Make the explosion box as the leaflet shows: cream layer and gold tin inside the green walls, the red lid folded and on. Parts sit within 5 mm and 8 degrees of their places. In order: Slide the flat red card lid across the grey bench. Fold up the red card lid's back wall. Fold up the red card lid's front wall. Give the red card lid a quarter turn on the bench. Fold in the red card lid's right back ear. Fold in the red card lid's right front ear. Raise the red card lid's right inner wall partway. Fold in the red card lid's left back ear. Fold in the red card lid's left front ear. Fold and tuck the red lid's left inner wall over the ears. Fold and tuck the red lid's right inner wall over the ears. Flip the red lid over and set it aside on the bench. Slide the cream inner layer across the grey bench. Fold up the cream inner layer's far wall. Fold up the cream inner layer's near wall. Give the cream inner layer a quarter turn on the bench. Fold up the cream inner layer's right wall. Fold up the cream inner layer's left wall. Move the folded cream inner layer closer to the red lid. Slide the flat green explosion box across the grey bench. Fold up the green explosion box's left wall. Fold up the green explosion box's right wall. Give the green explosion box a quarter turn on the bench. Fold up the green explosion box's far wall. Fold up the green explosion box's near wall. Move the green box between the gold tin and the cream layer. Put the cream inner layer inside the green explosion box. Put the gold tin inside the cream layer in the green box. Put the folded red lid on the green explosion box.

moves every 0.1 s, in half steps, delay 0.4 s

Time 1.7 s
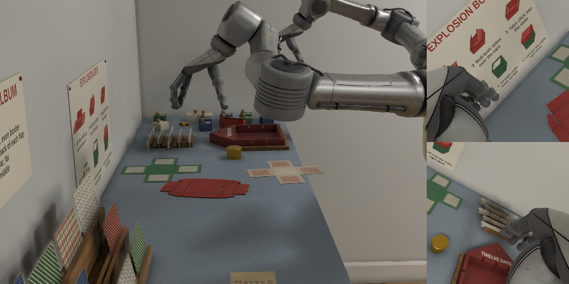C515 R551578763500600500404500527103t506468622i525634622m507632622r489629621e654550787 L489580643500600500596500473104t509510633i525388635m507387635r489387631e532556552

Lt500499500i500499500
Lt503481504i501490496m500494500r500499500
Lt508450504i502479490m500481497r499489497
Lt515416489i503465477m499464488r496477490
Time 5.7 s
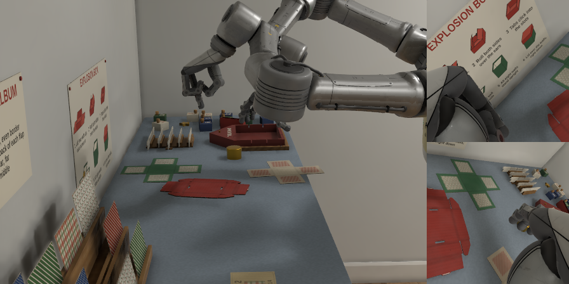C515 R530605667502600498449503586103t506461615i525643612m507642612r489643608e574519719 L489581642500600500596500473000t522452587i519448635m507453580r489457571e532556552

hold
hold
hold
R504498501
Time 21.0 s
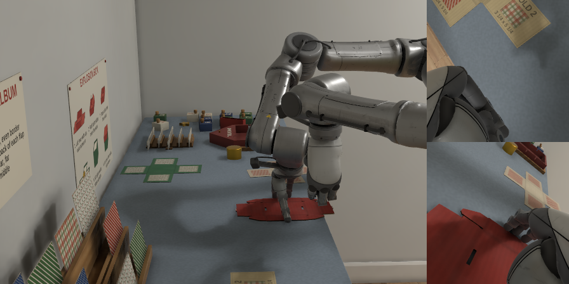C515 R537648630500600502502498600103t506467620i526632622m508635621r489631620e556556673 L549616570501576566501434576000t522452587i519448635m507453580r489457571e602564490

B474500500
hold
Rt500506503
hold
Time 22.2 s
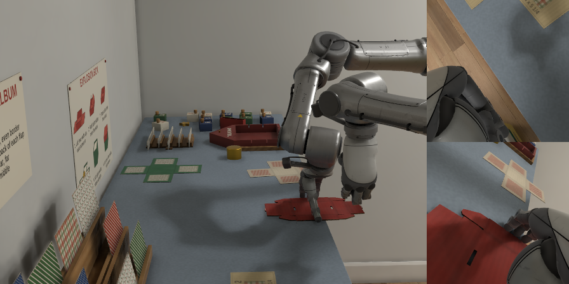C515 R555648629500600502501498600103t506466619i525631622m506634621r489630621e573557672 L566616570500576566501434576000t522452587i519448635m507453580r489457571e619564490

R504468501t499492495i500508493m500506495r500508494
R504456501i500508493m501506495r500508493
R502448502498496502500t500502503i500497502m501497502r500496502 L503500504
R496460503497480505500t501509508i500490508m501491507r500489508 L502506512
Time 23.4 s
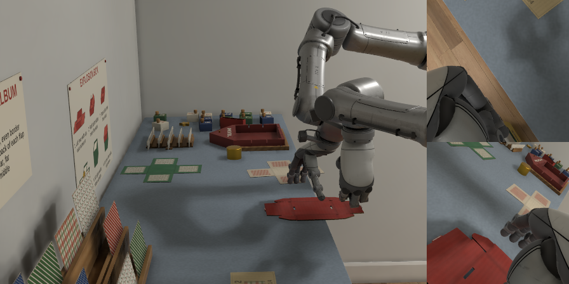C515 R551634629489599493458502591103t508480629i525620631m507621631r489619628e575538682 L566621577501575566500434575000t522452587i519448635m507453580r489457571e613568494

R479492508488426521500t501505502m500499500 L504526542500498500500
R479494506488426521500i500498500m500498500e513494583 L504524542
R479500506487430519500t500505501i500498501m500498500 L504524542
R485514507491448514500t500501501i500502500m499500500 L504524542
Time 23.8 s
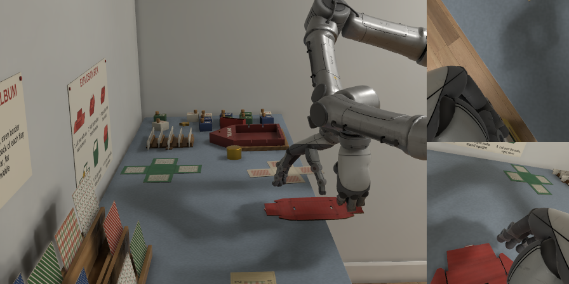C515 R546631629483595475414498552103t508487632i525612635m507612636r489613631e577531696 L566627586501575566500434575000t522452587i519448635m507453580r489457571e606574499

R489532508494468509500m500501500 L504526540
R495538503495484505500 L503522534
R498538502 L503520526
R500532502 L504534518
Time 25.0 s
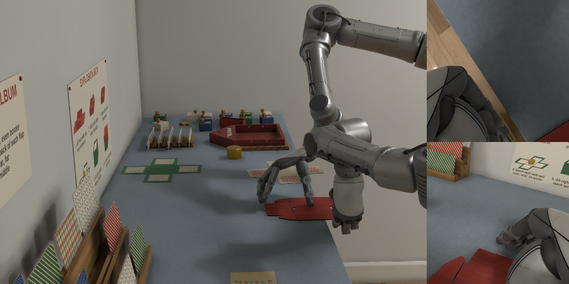C515 R541641630489590457401488499103t509490633i525610636m507612635r489612631e577540714 L568649602501575566500434575000t522452587i519448635m507453580r489457571e597589510

R504514501t500501501 L500494533
L502484520
L501474506
Rt500499500 L502470502
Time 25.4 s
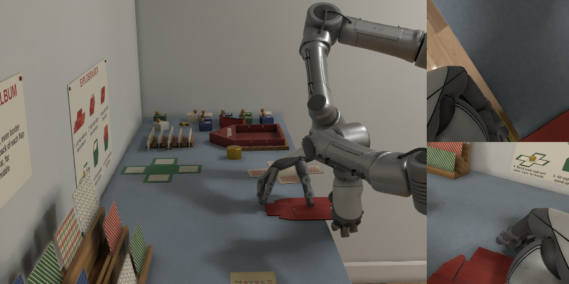C515 R541642630491590458401489499103t509490633i525610636m507612635r489612631e577540714 L568650608500575566500434575000t522452587i519448635m507453580r489457571e594591515

Rt500500501 L501472504
Rt500499500 L500474508i500504499
Rt500501501 L494476509
L480480514
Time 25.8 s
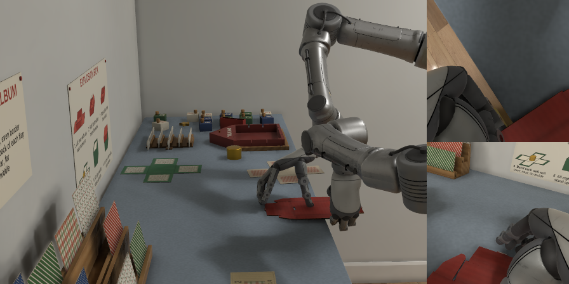C515 R541642630490590458401489499103t509491633i525610636m507612635r489612631e577540714 L568647610500576565500435576000t522452587i518446635m507453580r489457571e592589516

L467482517
L459486520
L458488523i501509497
L464492526i502511497
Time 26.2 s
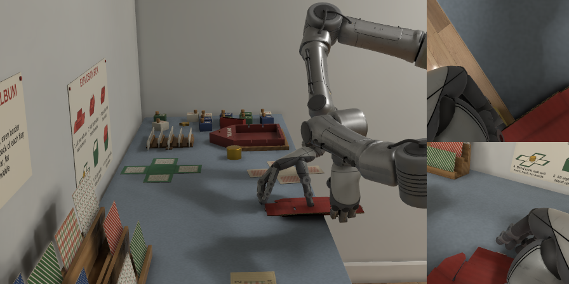C515 R541642630491590458401489499103t509490633i525610636m507612635r489612631e577540714 L567642611500576565500435576000t522452587i517441636m507453580r489457571e590587518

L473496528i502512496
L485502526i502512496
L494506522i502511496
L502508518i502511496
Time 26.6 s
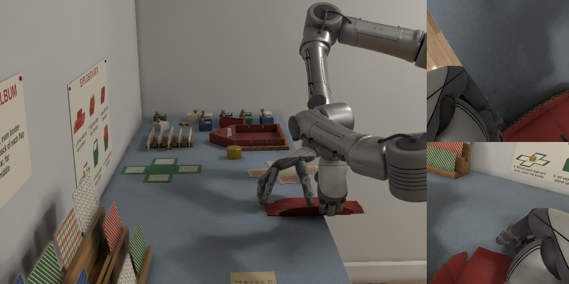C515 R541642630491590458401489499103t509490633i525610636m507612635r489612631e577540714 L559640615501576565500435576000t522452587i517441637m507453580r489457571e586586523

L503506514i502511496
L502500508i501508497
R502512502t500502501 L501492504i501504498
R502504502 L501478504i501505498
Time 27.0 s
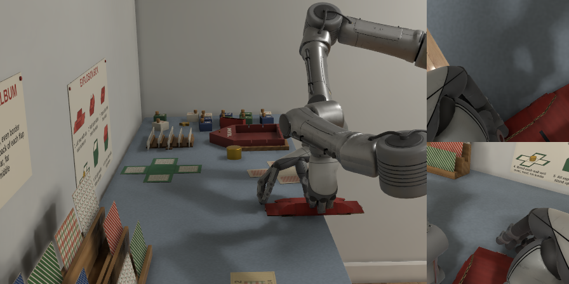C515 R541642630491590458401489499103t509490633i525610636m507612635r489612631e577540714 L556640619500576565500435576000t522452587i519450634m507453580r489457571e584587527

R502494502 L502460498t500499500i500502499
R502478502 L502434477494500501500i499498501
R502460502 L503418454486500501500i499494502
R502448502t500499500 L508422427482500500500
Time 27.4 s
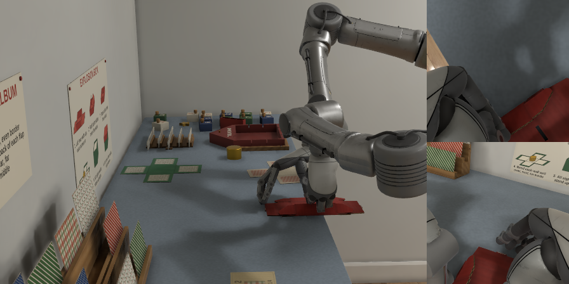C515 R541642630491590458401489499103t509491633i525610636m507612635r489612631e577540714 L556639620500575566500434575000t522453587i520457631m507453580r489457571e583586528

R503444504 L512438410479500498500i500498501
R501442516 L513456412480500500500i500498501e526446456
R502444530 L510470429484500499500
R501464526e516474521 L506484460i499498501e514456479
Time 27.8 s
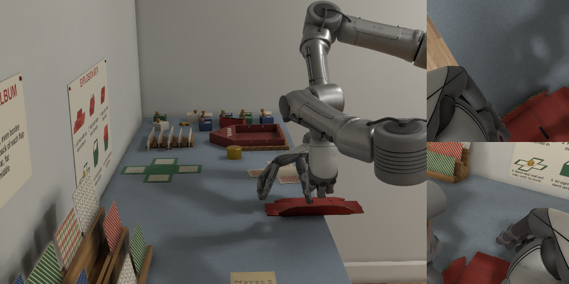C515 R541636630488590458401487500102t509492634i525610636m507612635r489612631e578535715 L556626614499579561500439579000t522453587i519452633m507453580r489457571e584575523

Re509490504 L504494487496500499500
R500500502500500500500
hold
hold
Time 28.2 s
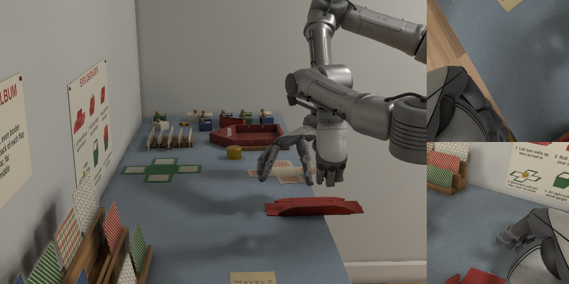C515 R541625634488590458401486500103t509491633i525610636m507612635r489612631e583527720 L558618597500586551500449586000t522452587i519450634m507453580r489457571e589565515

R504498501
L502500500
hold
L502500500
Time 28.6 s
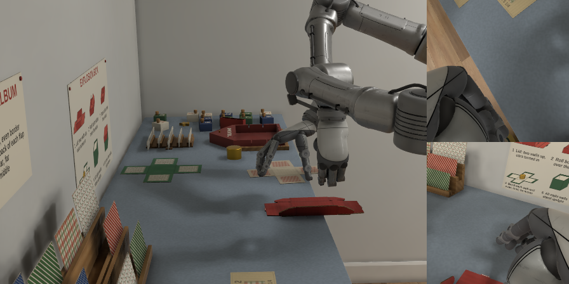C515 R541625634488590458401486500103t509491633i525610636m507612635r489612631e583526719 L558618596500586550499450586000t523452587i519448634m507453580r489457571e589564515

hold
hold
hold
Lt500500503i499495502m500500501
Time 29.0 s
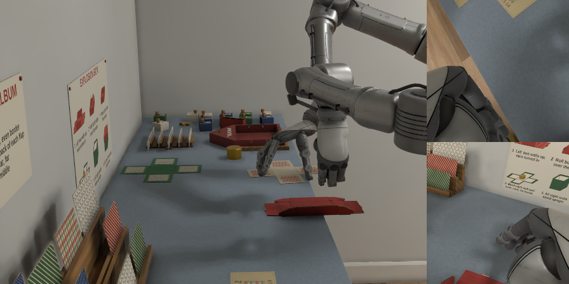C515 R541625634488590458401486500103t509491633i525610636m507612635r489612631e583526720 L558618596500586550499450586000t523452587i519448634m507453580r489457571e589564515

Lt497505523i498471504m499498511r500499506
Lt492527542i500441498m498473534r498488531
Lt487559540i504422482m499430539r497448549
Lt486582506i507435473m499415522r497414535
Lt491562489i507465479m501436502r497413506
Li504489490m502470492r503447488
Lt498516490i502496496m502486493
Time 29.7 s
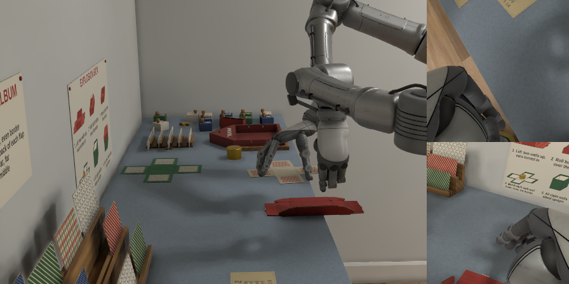C515 R541625634488590458401486500103t509491633i525610636m507612635r489612631e583526720 L558618596500586550499450586048t515476628i518394635m505429615r487446603e589564515

Lr503493496
Rt500503501i500504498 Lr501497498
Rt504529505i501511496m500509499r500503499 Lt499513490m500498499
Rt511567499i503530484m499521496r498515495
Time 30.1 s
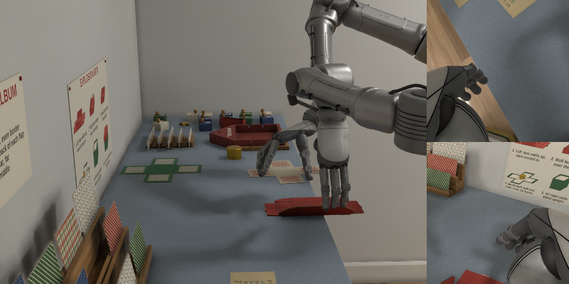C515 R541625634488590458401486500103t509491633i525610636m507612635r489612631e583526720 L558618596500586550499450586104t507522626i524360614m506364616r487361611e589564515

Rt518596478i503537476m499544482r495529488 Lt500502498
Rt518587463i503533474m498543478r493536479
Ri502519483r495523485 Lt500501499
Ri501509491m499512489r497511491
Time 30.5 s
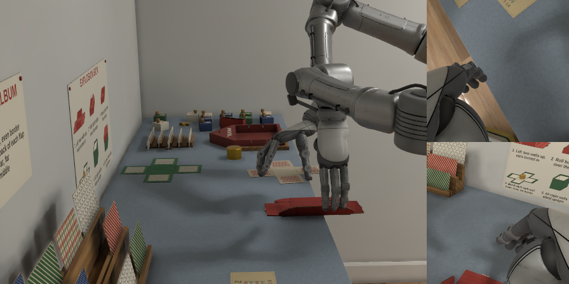C515 R541625634488590458401486500087t513518638i526621632m506621635r488617630e583526720 L558618596500586550499450586104t506539616i525358612m507357612r489357608e589564515

Rt501505494i499500500m500502497
Rt499494502i493477517m499477516r500492507
Rt496479501i489442528m499422521r502450520
Rt494460493i492417521m501391486r506405499
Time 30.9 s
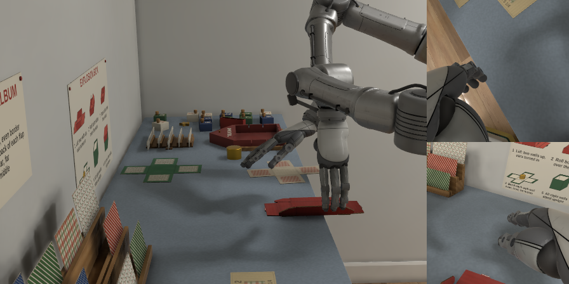C515 R541625634488590458401486500039t530601605i528650611m505663613r482650612e583526720 L558618596500586550499450586104t506538616i525358612m507357612r489357608e589564515

Rt494452483i497429507m503411453r507406459
Rt497469481i502453498m503458450r505443446
Rt499487485i502477496r502484463
Rt500494495m500499492
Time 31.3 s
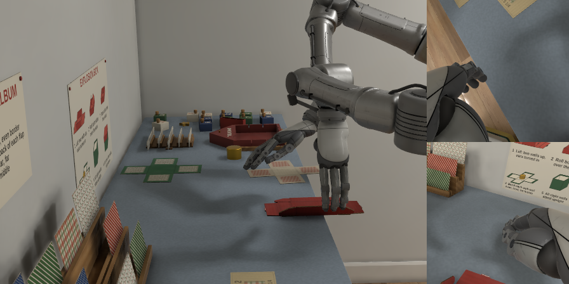C515 R541625634488590458401486500000t526582607i517601638m504589632r484600630e583526720 L558618596500586550499450586104t506539615i525358612m507357612r489357608e589564515

Rt500498497i500496499m500500497r500500493
R505498505499508494500t500498499i500497499 L498502509499510506500t500499500i500504504m500504504r500503504
R513498514495522485500t500499499 L492506522497526515500t501495503i500508507m500507507r500507507
R521498522491536473500t500499499 L485510536493542526500t501493507i500511510m500510510r500510509
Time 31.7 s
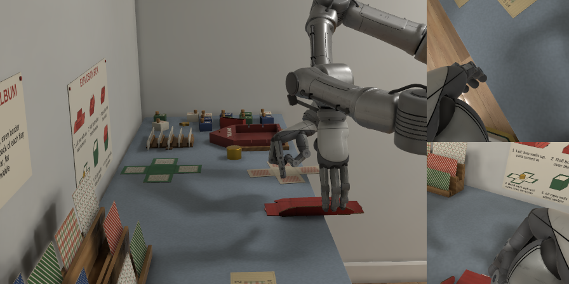C515 R541625634488590458401486500000t523550589i519555635m507547582r489543577e583526720 L558618596500586550499450586104t506539615i525358612m507357612r489357608e589564515

R527500531489546465500 L481512547493554534500t501489510i500511510m500511510r500511509
R529500535488554460500e507486505 L476514554493562538500t501488508i500511509m500512509r500511509
R529500535487556458500e508490509 L477514556492564540500t501488505i500512508m500512508r500511509
R529498533487556458500e509496516 L476514554492564540500t501490503i500512507m500511507r500511508
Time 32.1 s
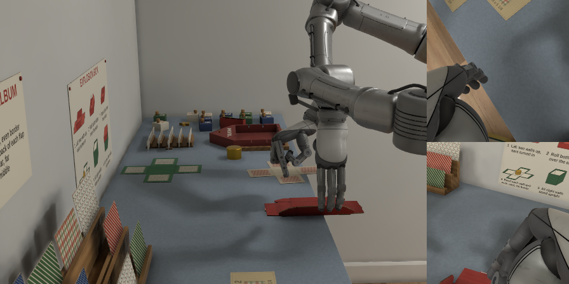C515 R543625636490590457401494510000t522548588i519552635m507547580r489543572e584525720 L557619598500587549513451586104t506536617i525363617m507362617r489361613e588564518

R529500535487554458500 L476516554492564540500i500511507m500511507r500511507
R529500535487554458500 L476516554494564540500t500497501i500510506m500510506r500511506
R532502536487554458500 L476516554494564540500t500497502i500504503m500505503r500505503
R533502534487556458500 L478518551494566540500t501494504i500504502m500504501r500504502
